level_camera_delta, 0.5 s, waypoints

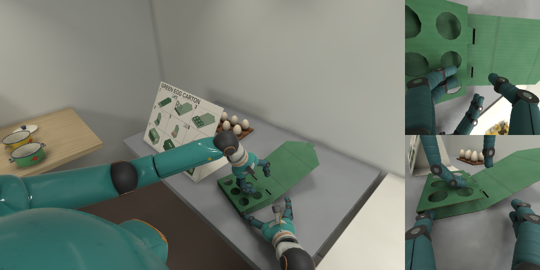R 169 622 519, -6 31 95, 98 -14 11, 126, tips 0 -75 145, 12 74 147, -12 74 147. L 158 577 601, 48 85 22, 77 -53 34, 53, tips 0 36 146, 12 -34 147, -12 -33 146. Base. Camera 644, -3 54 84, 100 6 0

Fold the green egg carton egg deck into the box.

R500509498498499495500t500498499i500500500m500500500 L445501475489499525502t500500500i500499500m500498500
